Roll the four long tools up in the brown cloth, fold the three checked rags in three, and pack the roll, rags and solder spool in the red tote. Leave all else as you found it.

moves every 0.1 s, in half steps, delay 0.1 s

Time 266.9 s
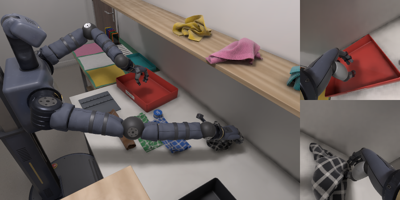C538 R599686409536593512588462530026t515525625i521566625m504566626r487567622l472571609e483644387 L488662500510599510430514429027t515474624i524432625m507432625r490460566l478461560e412599535

Rt500505500i500495500m500494500r500495500l500495500
R500500500t500505500i500494500m500494500r500495500l500494500
Rt500505500i500494500m500494500r500495500l500494500
Rt500506500i500494500m500494500r500495500l500494500
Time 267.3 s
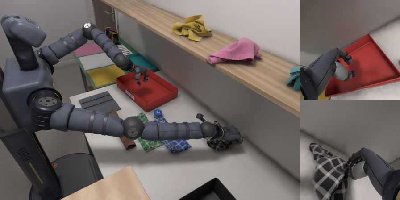C538 R599686409536593512588462530014t515531625i521560626m504559626r487560622l472564609e483644387 L488662500510599510430514429027t515474624i524432625m507432625r490460566l478461560e412599535

Rt500506500i500494500m500494500r500495500l500494500
Rt500506500i500494500m500494500r500495500l501494500
Rt500506499i500494499m500494499r500495500l501494500
Rt500506499i500493498m500495499r500495500l500494500
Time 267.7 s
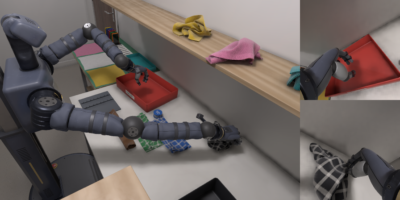C538 R599686409536593512588462530000t515537625i521554626m504551626r487554622l472557610e483644387 L488662500510599510430514429027t515474624i524432625m507432625r490460566l478461560e412599535

Rt500507499r500494500l500494500
Rt501509497
Rt502523491i498487495m501494497
Rt504534483i497480491m501490494
